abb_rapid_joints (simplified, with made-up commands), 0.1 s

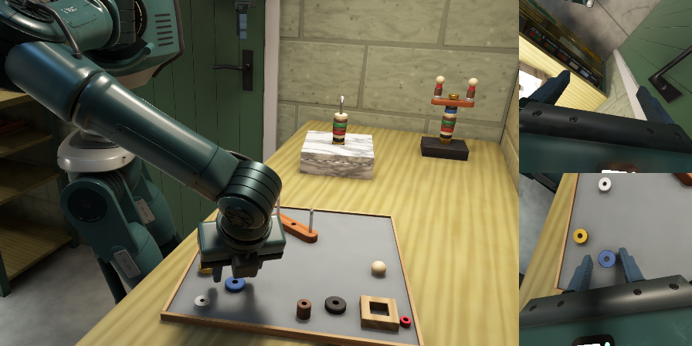R joints 86 99 -118 88 -58 72 -122, 251 -507 41, -6 50 -86, 99 12 0, 44. L joints -5 111 21 122 115 -91 37, 330 350 305, 0 0 -100, 0 100 0, 110. Torso joints 459. Base. Camera 220 -1041 436, 11 91 -40, 99 -12 1
T_ROB_R: MoveAbsJ [86.4,99.4,-117.8,87.9,-58.0,71.8,-121.8], v10, fine, tool0;
T_ROB_R: g_MoveTo 44.4;
T_ROB_L: MoveAbsJ [-5.4,110.9,20.8,121.9,115.5,-91.0,37.0], v10, fine, tool0;
T_ROB_L: g_MoveTo 110.0;
Set_torso [458.8];
Set_base [0.0,0.0,0.0];

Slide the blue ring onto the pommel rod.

T_ROB_R: MoveAbsJ [86.0,98.9,-118.5,87.5,-57.5,70.9,-122.3], v30, fine, tool0;
T_ROB_L: MoveAbsJ [-5.4,111.0,20.8,121.9,115.5,-91.0,37.0], v10, fine, tool0;
Set_base [-0.2,-0.1,0.0];
